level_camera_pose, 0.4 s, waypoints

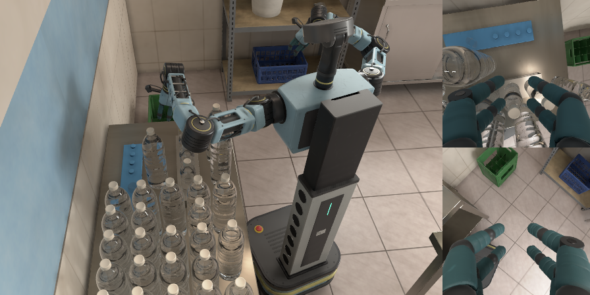R 359 1008 1597, -23 91 36, 69 -11 72, 31, tips 19 -23 131, 19 23 131, -19 23 131, -19 -24 131. L -209 1063 1202, -23 97 10, 9 -8 99, 31, tips 18 24 131, 19 -24 131, -19 -24 131, -19 24 131. Base. Camera 1371, 1 72 69, 100 -1 0
R590752649477591536569489572031t500500500i500500500m500500500r500500500 L448766551477597510509492599031t500500500i500500500m500500500r500500500 B500500500

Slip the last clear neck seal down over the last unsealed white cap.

Ri500500501m500500501r500499500 L419763533479597515493483598031i500500501m500499500
